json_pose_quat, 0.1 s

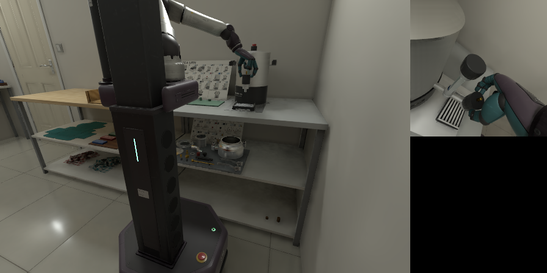R 492 -229 970, 0 2 -100, -1 -100 -2, 44, tips 16 17 125, 24 77 126, 6 76 125, -9 41 64, -21 39 58. Base. Camera -598 -419 1044, 86 35 -37, 37 -93 -2
{"arm": {"position": [0.492, -0.229, 0.970], "rotation": [0.010, -1.000, 0.006, 0.002], "gripper": 0.044, "thumb": [0.016, 0.017, 0.125], "index": [0.024, 0.077, 0.126], "middle": [0.006, 0.076, 0.125], "ring": [-0.009, 0.041, 0.064], "little": [-0.021, 0.039, 0.058]}, "base": [0.000, 0.000, 0.000]}

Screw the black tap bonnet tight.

{"arm": {"rotation": [0.002, -0.966, -0.257, 0.000], "gripper": 0.045, "thumb": [0.015, 0.017, 0.125], "ring": [-0.009, 0.041, 0.065], "little": [-0.021, 0.039, 0.059]}}
